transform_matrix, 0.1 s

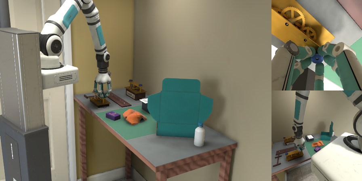R 490 104 81, 0 0 -100, -47 -88 0, 23, tips 0 -18 145, 17 -7 146, 17 11 145, -7 20 146, -19 -5 147. Camera -653 -1302 663, 69 67 -29, 70 -71 2
matrix: 0.882 -0.471 0.000 0.490 -0.471 -0.882 0.000 0.104 0.000 0.000 -1.000 0.081; gripper: 0.023; thumb: 0.000 -0.018 0.145; index: 0.017 -0.007 0.146; middle: 0.017 0.011 0.145; ring: -0.007 0.020 0.146; little: -0.019 -0.005 0.147

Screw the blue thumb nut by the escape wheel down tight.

matrix: 0.883 -0.470 -0.001 0.488 -0.470 -0.883 -0.001 0.104 0.000 0.001 -1.000 0.100; gripper: 0.045; thumb: 0.000 -0.033 0.146; index: 0.031 -0.009 0.146; middle: 0.021 0.025 0.146; ring: -0.017 0.027 0.146; little: -0.030 -0.010 0.147
